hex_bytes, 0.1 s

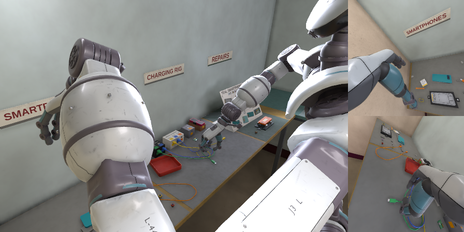R 208 758 1108, -2 100 -1, -96 -2 -29, 19, tips 24 31 133, 25 85 135, 9 55 93. L -267 336 539, 0 100 0, 95 0 -30, 119, tips 22 14 152, 30 -130 154, 6 -130 154. Base. Camera 825, 0 44 90, 100 0 0

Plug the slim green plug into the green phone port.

80B7DE85B7F87E9752D69800800800800800800800800800800800800800800800000800800800800800800800800800800800800
